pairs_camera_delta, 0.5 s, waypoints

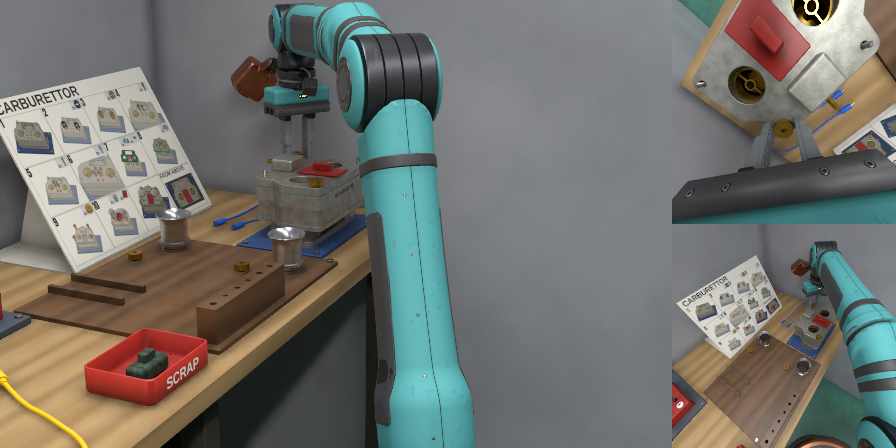R -70 -132 1819, 0 96 30, -86 15 -49, 30. Camera 539, 0 -95 -30

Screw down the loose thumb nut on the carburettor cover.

position x=+0 y=+0 z=+0 rotation rx=-0.1 ry=-62.8 rz=-19.6 grip=+1
